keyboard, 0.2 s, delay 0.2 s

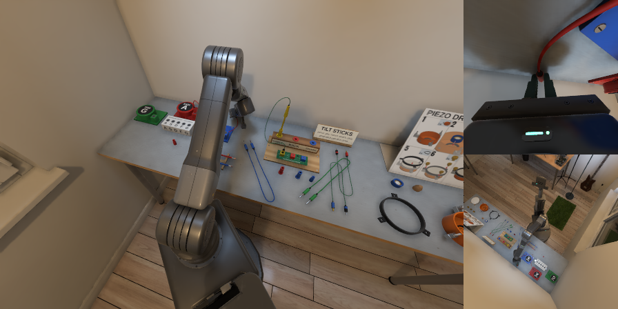R 19 669 842, -23 71 67, -95 0 -32, 12. Base. Head -30 52. Camera 689, 0 79 61, 100 0 0

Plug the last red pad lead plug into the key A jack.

> a30 r42 s8 k6 q5 l2 x12
